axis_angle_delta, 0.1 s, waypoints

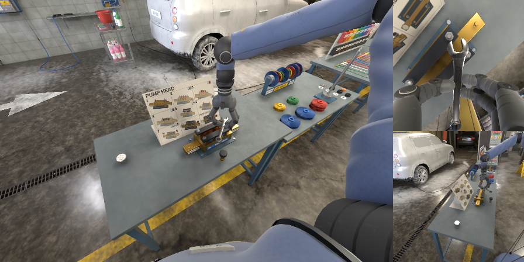R 636 -302 148, -19 -2 -98, -54 -83 12, 10, tips 0 -18 159, 15 14 161, -15 14 161. Base. Head -15 46. Camera 134 -27 696, 67 -18 -72, -26 -97 0

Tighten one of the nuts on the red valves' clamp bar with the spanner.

position: 0.6 -0.5 -0.1; rotation: -0.09 0.03 1.00 5.6; gripper: 0.0; thumb: 0.0 1.0 -0.6; index: 0.0 -0.9 -0.5; middle: 0.0 -0.9 -0.6
base: 0.0 0.0 0.0
head: -0.3 -0.7
